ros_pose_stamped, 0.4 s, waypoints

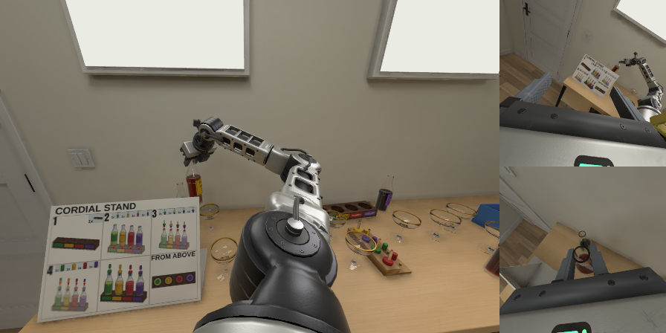R 394 -658 332, 63 -38 -68, -52 -85 0, 27. L 344 236 569, 52 -78 -33, -78 -60 19, 110. Base. Head -80 21. Camera 57 -92 545, 17 -92 -35, -98 -18 0
right_pose: {position: {x: 0.3944, y: -0.6581, z: 0.3317}, orientation: {x: 0.882, y: -0.248, z: 0.386, w: 0.108}}
right_gripper: {position: 0.0273}
left_pose: {position: {x: 0.3436, y: 0.2363, z: 0.5689}, orientation: {x: 0.754, y: -0.311, z: 0.480, w: 0.322}}
left_gripper: {position: 0.1100}
base: {forward: 0.0000, left: 0.0000, turn_left: 0.000}
head: {pan: -1.391, tilt: 0.360}

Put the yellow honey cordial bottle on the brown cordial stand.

right_pose: {position: {x: 0.2533, y: -0.7135, z: 0.3651}, orientation: {x: 0.822, y: -0.400, z: 0.363, w: 0.178}}
right_gripper: {position: 0.0000}
left_pose: {position: {x: 0.3432, y: 0.2369, z: 0.5687}, orientation: {x: 0.754, y: -0.311, z: 0.481, w: 0.322}}
base: {forward: -0.0001, left: 0.0001, turn_left: 0.000}
